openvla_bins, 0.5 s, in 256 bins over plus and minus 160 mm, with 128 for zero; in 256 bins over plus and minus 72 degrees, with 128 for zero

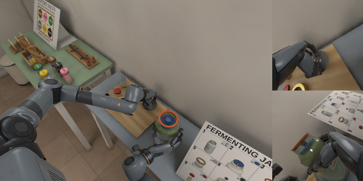R 137 174 781, 26 -70 66, 96 16 -21, 96, tips 17 -13 121, 29 110 122, 6 106 125, -18 105 121. L 75 76 971, 5 63 77, -60 64 -48, 10, tips 16 -28 107, 25 -64 109, 6 -45 64, -14 -42 56. Base. Camera 1630, -6 -63 -77

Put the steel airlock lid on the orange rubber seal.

128 128 128 128 128 128 236 128 128 128 128 127 128 128 128 128 128 128 128 111 96 37 127 123 121 0 128 128 128 128 128 128 128 128 128 128 128 128 128 128 128
